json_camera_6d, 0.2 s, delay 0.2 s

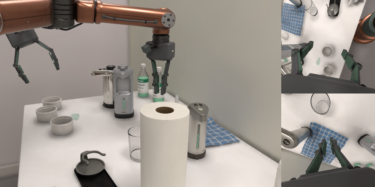R 76 -18 1025, 1 95 31, -88 -14 46, 16. L -377 -76 1001, 39 90 21, -87 43 -22, 110. Camera 531, -1 -95 -32
{"right": {"position": [0.076, -0.018, 1.025], "rotation": [-0.478, 0.278, -0.833, -0.878, -0.144, 0.456], "gripper": 0.016}, "left": {"position": [-0.377, -0.076, 1.001], "rotation": [0.291, 0.093, -0.952, -0.873, 0.433, -0.224], "gripper": 0.110}}

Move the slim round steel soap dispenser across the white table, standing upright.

{"right": {"position": [0.140, -0.027, 0.963], "rotation": [-0.256, 0.305, -0.917, -0.967, -0.073, 0.246], "gripper": 0.069}, "left": {"position": [-0.377, -0.076, 1.001], "rotation": [0.291, 0.093, -0.952, -0.873, 0.433, -0.224], "gripper": 0.110}}
